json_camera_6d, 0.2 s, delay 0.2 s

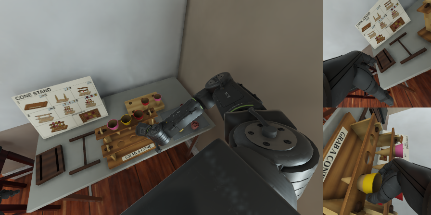R -94 126 682, 4 5 100, -100 -5 5, 31, tips 12 10 105, 12 69 105, 5 36 58, -8 34 52, -18 33 46. L -471 322 397, 0 62 78, 57 65 -51, 81, tips 13 10 103, 18 -89 104, 3 -89 105, -11 -90 102, -24 -88 86. Base. Head -34 52. Camera 774, 0 -62 -78
{"right": {"position": [-0.094, 0.126, 0.682], "rotation": [-0.054, 0.997, -0.047, -0.998, -0.052, 0.047], "gripper": 0.031, "thumb": [0.012, 0.010, 0.105], "index": [0.012, 0.069, 0.105], "middle": [0.005, 0.036, 0.058], "ring": [-0.008, 0.034, 0.052], "little": [-0.018, 0.033, 0.046]}, "left": {"position": [-0.471, 0.322, 0.397], "rotation": [0.824, -0.444, 0.352, 0.566, 0.645, -0.513], "gripper": 0.081, "thumb": [0.013, 0.010, 0.103], "index": [0.018, -0.089, 0.104], "middle": [0.003, -0.089, 0.105], "ring": [-0.011, -0.090, 0.102], "little": [-0.024, -0.088, 0.086]}, "base": [0.000, 0.000, 0.000], "head": [-0.602, 0.899]}

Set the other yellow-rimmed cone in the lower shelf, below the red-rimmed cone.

{"right": {"position": [-0.094, 0.129, 0.686], "rotation": [-0.054, 0.997, -0.047, -0.998, -0.051, 0.047], "gripper": 0.032, "thumb": [0.012, 0.008, 0.105], "index": [0.013, 0.071, 0.105], "middle": [0.005, 0.036, 0.058], "ring": [-0.009, 0.035, 0.051], "little": [-0.018, 0.033, 0.046]}, "left": {"position": [-0.471, 0.322, 0.397], "rotation": [0.824, -0.443, 0.352, 0.566, 0.645, -0.514], "gripper": 0.081, "thumb": [0.013, 0.010, 0.103], "index": [0.018, -0.089, 0.104], "middle": [0.003, -0.089, 0.105], "ring": [-0.011, -0.090, 0.102], "little": [-0.024, -0.088, 0.086]}, "base": [0.000, 0.000, 0.000], "head": [-0.599, 0.900]}
